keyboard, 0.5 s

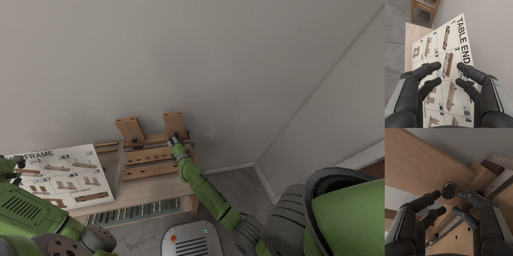R -110 618 458, -38 19 91, 50 87 3, 30, tips 18 -23 146, 18 23 146, -18 14 144, -18 -13 144. L -601 419 166, -61 71 35, -2 -46 89, 29, tips 18 23 147, 18 -23 147, -18 -23 147, -18 22 146. Base. Camera 1550, 0 75 66, 100 0 0

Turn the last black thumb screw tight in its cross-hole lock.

R> d15 f6 w1 i8 q5 l59 x1 thumb 0 1 0 index 0 -2 0 middle 0 3 1 ring 0 -3 1
